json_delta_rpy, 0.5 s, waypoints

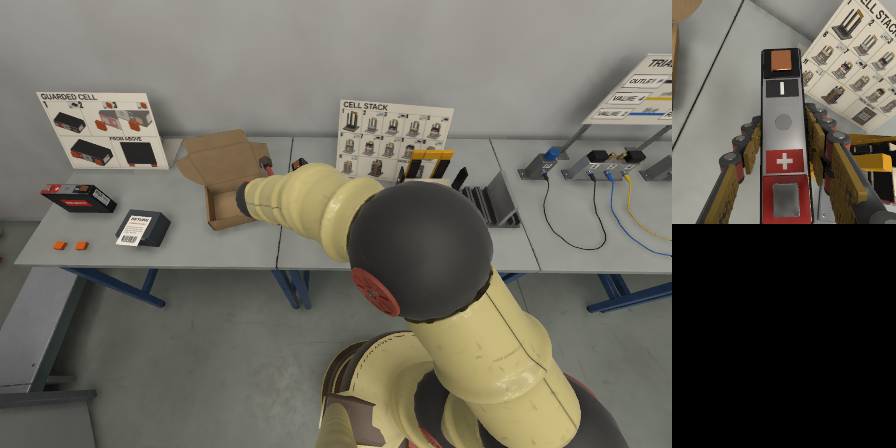R 533 392 252, 71 -13 -69, 35 -79 51, 44. Base. Camera 44 211 897, 49 8 -86, 17 -98 0

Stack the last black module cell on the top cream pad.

{"arm": {"position": {"x": 27.6, "y": -32.2, "z": 77.7}, "rotation": {"roll": -25.7, "pitch": -11.3, "yaw": 21.3}, "grip": 0.26}, "base": {"forward": 0.1, "left": 0.0, "turn_left": 0.0}}
